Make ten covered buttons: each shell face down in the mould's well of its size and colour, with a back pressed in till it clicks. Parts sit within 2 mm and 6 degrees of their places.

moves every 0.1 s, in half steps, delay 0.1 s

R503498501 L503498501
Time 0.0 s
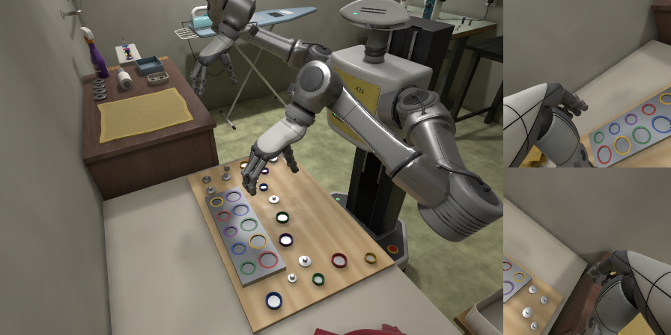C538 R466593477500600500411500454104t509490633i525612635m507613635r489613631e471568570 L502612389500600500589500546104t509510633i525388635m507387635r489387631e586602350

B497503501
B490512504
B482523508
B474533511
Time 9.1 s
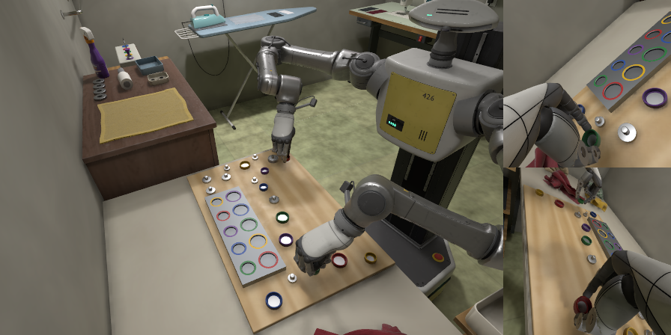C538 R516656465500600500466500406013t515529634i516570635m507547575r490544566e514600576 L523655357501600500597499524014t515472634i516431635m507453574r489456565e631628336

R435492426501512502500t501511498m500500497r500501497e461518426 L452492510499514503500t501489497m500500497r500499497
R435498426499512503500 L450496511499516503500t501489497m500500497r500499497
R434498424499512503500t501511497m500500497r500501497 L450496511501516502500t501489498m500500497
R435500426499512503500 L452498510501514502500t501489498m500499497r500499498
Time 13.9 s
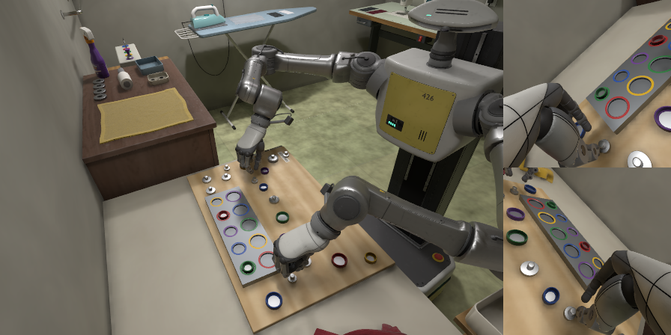C538 R489656451500600500432499427004t516536633i517565634m507547578r489543570e505603558 L512656356501600500598499521011t515469634i517430635m507453580r489456571e621627340

Rm500500501 L503500501
R503510501 L503512501
R504528498 L502528504
R504534498 L501534502499500503500
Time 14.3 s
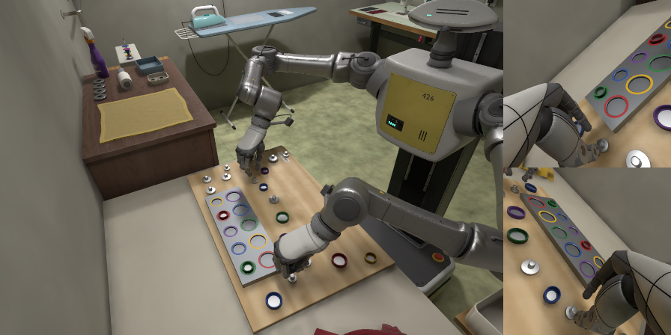C538 R489658451500600500432500427011t515531634i517569635m507547580r489543571e505603557 L512658357501600500598499521011t515469634i517430635m507453580r489457572e621628340

R502530499t500503500i499500500 L502530499i499499500
R503522501t501506500i500496500 L504522500t501496500i500502500
R503512501t501506500 L503512501i500503500
R503504501t501506500i501495500 L503506501
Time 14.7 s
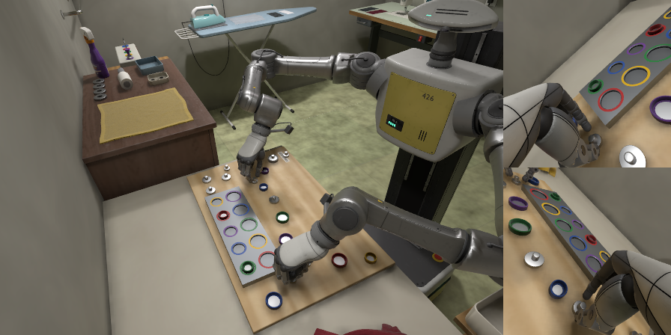C538 R489665451500600500432500427006t516535635i517568635m507547580r489543571e505606557 L512664357499600500598501521010t516468634i517431635m507453580r489457572e622632341

Rt501505500i501495500 Lt500497500i500503500
Rt501505500i500495500 Lt500497501i500503501
Rt500501500i500499500 Li500503501
Rt500505498i500496498m500500499 Lt500496500i500504500
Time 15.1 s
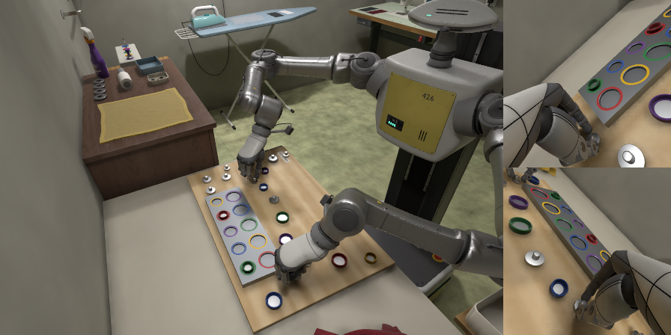C538 R489665451500600500432500427000t517539635i517564636m507547580r489543571e505607557 L512665357499600500598501521004t516464634i517434636m507453580r489457572e622632341

R502498499t501509497i502491497m500500497r500500497 L500496500t501495500i501507500
R502486499t501512496i502489496 L500484500t501494500
R502470499t501511496m500500497r500500497 L501468502t500497499i500504499
R495460489t501512496i501489496m500500497r500500497 L495460504t501492497i501508496m500500498r500500498e487474499
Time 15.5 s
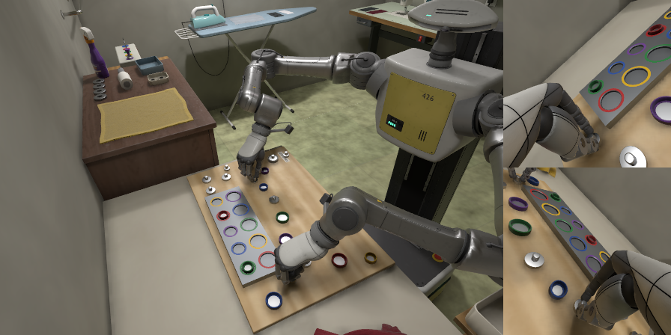C538 R489663451500600500432500427000t517540634i518563635m507547578r489543568e505606557 L512663357500600500598500521000t516461635i517437637m507453580r489457572e622632341

R485458472t501511496m500500497r500500497 L485458505t501488495i502512495m500500496r500500497
R474466450t501511496m500500497r500500497 L470466507500502500500t501488496r500500497
R463474436t501511497m500500497r500501497 L457476512502504499500t501487496m500500497r500500497
R459484426t501511497m500500497r500501497 L451484513500506500500t501488496i502512496m500500497r500500497
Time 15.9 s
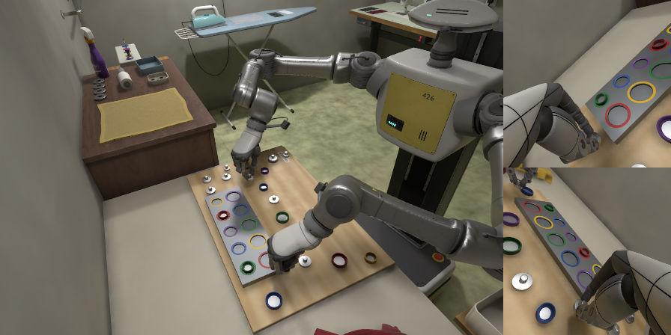C538 R485655443500600500432500427000t517540634i517563635m507548574r489543565e503604551 L507655358500600500598500520000t517461634i517438636m507453577r489457569e617626341

R456492421t501511497m500500497r500501497 L449492514498506501500t501488496m500500497r500500497
R456496419t501512496m500500497 L449496514498504501500t501488496m500500497r500500497
R456498419t501512496m500500497r500501498 L449498514501504502500t501488496m500500497r500499497
R458498425t501512496m500500497 L451498513501504502500t501488496m500500497r500499497
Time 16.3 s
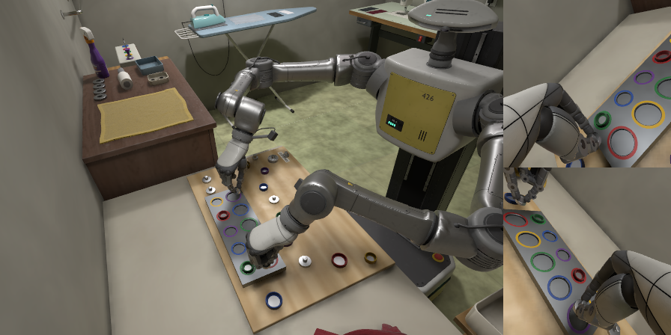C538 R475654425501600501432501427000t517540634i517563635m507548571r489545562e500606533 L495654361500600500599500516000t517460634i517438636m507453573r489456565e606624347

R460500430t501511496m500501498r500502499 L455498513498504501500t501488496m500500497r500499497
R469500444t501511496m500501498 L465498511498504501500t501488497m500500497
R479502461t501511496 L475500509t501488497m500500497r500499498
R488500479t501511497 L489500505t501488496m500499498
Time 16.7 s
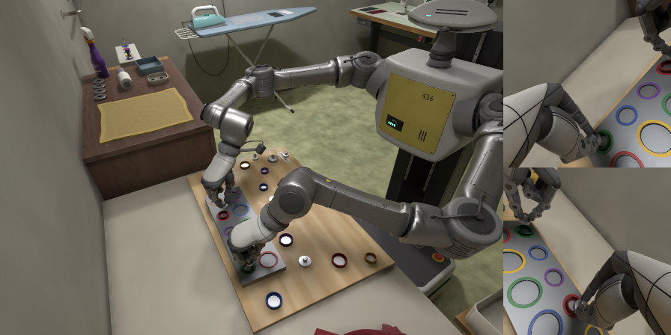C538 R466654411501600501432501427000t517540634i517563635m507549568r489547560e500607517 L485655363501600500599499513000t517461634i517438636m507453570r489455562e597622353

Rt501511497
Rt500511497 Lt501488496m500499499r500499499
Rt501512496
R503500501t500512496
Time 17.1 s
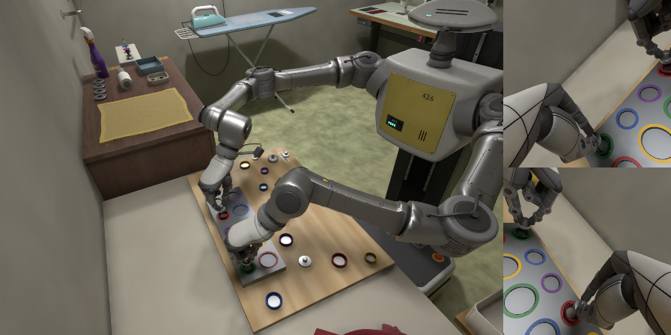C538 R465655410500600500432500427000t517540634i517563635m507549567r489547560e500607514 L484655364500600500599500513000t517460634i517438636m507451568r489454560e596622355

R504508500t500512496 L503508501
R505520502t500511496 L503520503501502502500
R505522502t500511496 L503522503
R503516501t500510497i502491497 L504518500t501490497i501510497
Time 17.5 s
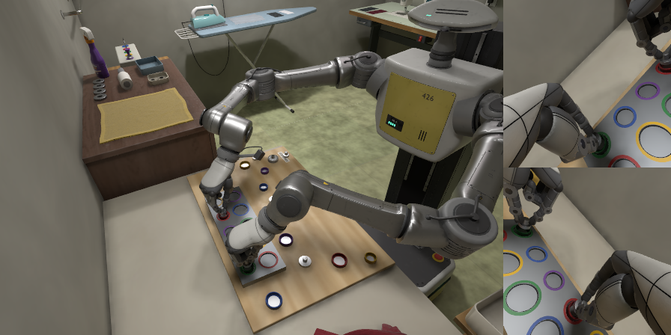C538 R466658410500600500432500427000t517540634i517563635m507549567r489547560e500609514 L484658364499600500599501512000t517460634i517438636m507451568r489454560e596624355

R503512501t500504499i501496499 L503512501t500496499i500504499
R503508501t500500501i500501500 L503508501t500501500i501500500
R503504501t500499500 Li500499500
Ri499501500 L502500499t500501500
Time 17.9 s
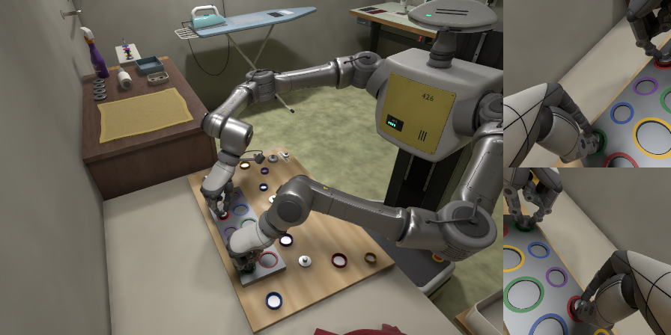C538 R466661410500600500432500427001t517539635i517564635m507549567r489547560e500610514 L485661364499600500599501512002t516462635i517437636m507451568r489454560e597626355

Rt500499499 Li500499500
Rt500498500i500502500 Lt500502500i500498500
R503496501t499494500i499505500m500500502r500499502 L503496501t499506499i499494499m500500502r500501502
R503492501m500499505r500499505 L503492501i499495499m500501505r500501506
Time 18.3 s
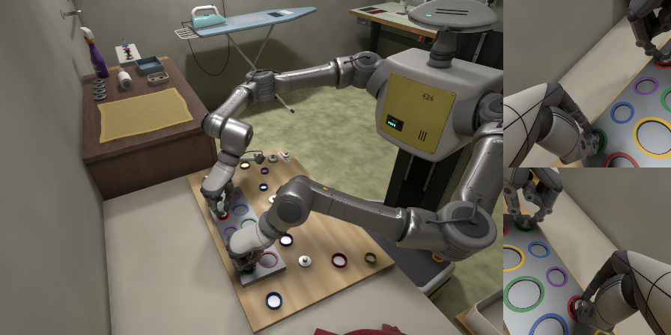C538 R466661410500600500432500427004t516537634i517565635m507549567r489547560e500610514 L485661364499600500599501512004t516463635i517435636m507451568r489454560e597626355

R503484501m500497506r500499506 L503484501t499504500i499497500m500503506r500501507
R503476501i500499500m500499505r500499506 L503476501t500501500m500501507r500501506
R511480510i500499500r500499505 L516478502r500501505
R520490522m500500502r500498504 L529490502m500499504r500501504
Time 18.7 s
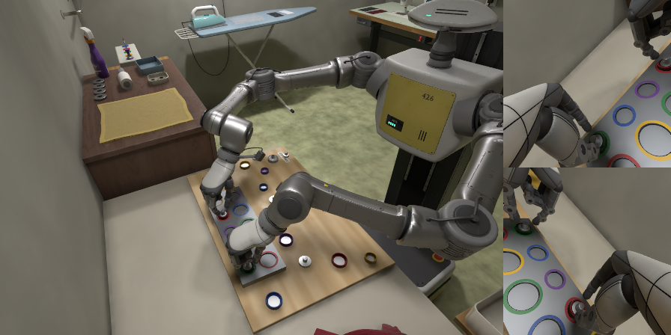C538 R466657410500600500432500427009t516533634i516569636m507547574r489545567e500609514 L485657364499600500599501512010t515468634i516431636m507454575r489455567e597625354

R516502521m500500502r500499503 L525504502r500501503
R507514510m500500502r500499502 L511514500m500500502
R498524505m500500502 L504526498m499500502
R495534504m500500502 L502534495501500497500m499500502e499508503
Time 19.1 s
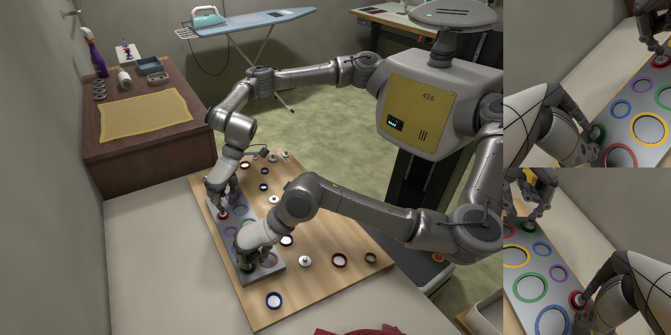C538 R468658413499600499432499427009t516532634i516568635m507547576r489544571e500609518 L489658364498600500599502512009t516468634i516432636m507453578r489457571e600626352

R495538504m500500502 L504538494e499510503
R495534504m500500502 L502534495m500500501
R498516501m499500502 L501518497
R503492501t500498500i500503501m499500502 L501494502t500502500i499497500
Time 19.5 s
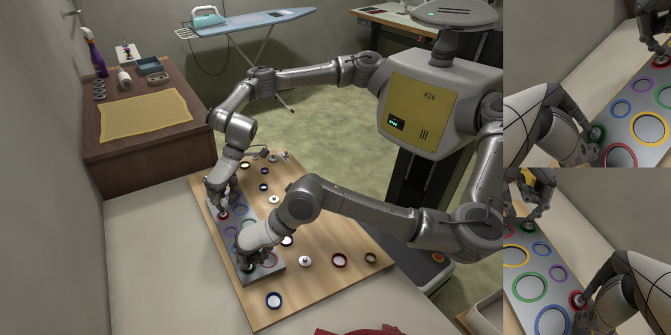C538 R468658413498600497432497427008t516532634i517568635m507546578r489543571e500610519 L489658364497600500599503512009t516468634i517432635m506453580r489457571e601626352

R516482511t499495500i499508501m500501502 L508484492500496496500t499505500i499492500
R529476526502498499500t499492500i500513501 L516478478499494498500t499508500i499486500
R548476544500496500500t499492500i500509500 L529476461500490500500t499510500i500488500
R562484560500494500500i500504500 L534482443500486500500t498510500i500491500
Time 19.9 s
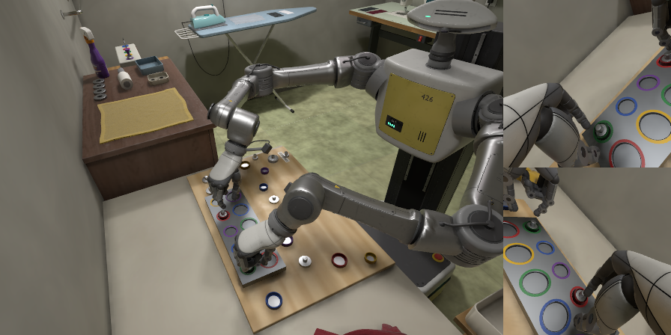C538 R472656417499600499433499426019t515527634i516577636m507547580r489543571e500607522 L490656360499600500599501516020t515473634i516423635m507453580r489457571e602624350

R568492566502494499500 L535494436499486498500
R570496570502494499500 L534500437500486500500
R569500568501494497500 L527506447500488500500
R565504563501494497500 L520510465500492500500
